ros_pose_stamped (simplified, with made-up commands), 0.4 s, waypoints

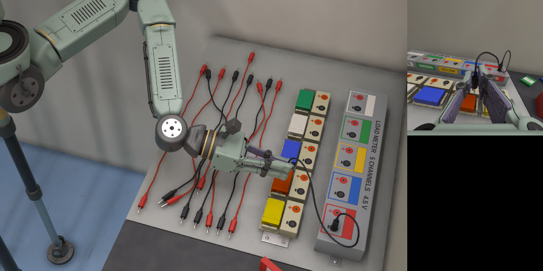R 798 -147 105, 95 -23 -20, -21 -97 12, 12. Base. Camera 621 -873 1084, 1 64 -77, 100 -2 -1
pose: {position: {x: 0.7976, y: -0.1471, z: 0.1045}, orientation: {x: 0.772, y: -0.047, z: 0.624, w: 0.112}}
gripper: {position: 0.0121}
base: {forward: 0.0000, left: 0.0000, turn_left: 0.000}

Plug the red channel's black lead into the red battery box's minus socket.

pose: {position: {x: 0.8264, y: -0.1569, z: 0.0891}, orientation: {x: 0.727, y: -0.117, z: 0.668, w: 0.110}}
gripper: {position: 0.0094}
base: {forward: 0.0001, left: -0.0001, turn_left: 0.000}
